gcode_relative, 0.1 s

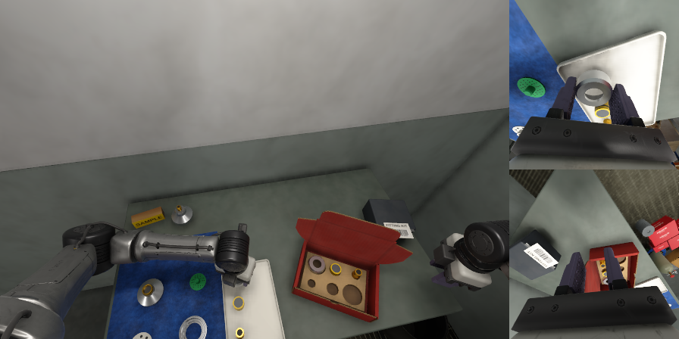R 634 -188 183, 0 0 -100, -96 -30 0, 30. L 367 222 50, 0 0 -100, 31 -95 0, 51. Base. Camera 221 48 767, 52 40 -76, 61 -79 0

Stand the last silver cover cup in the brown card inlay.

T2 G91 G1 X10.4 Y-17.6 Z10.5 A0.0 B0.0 C0.0 S39.3
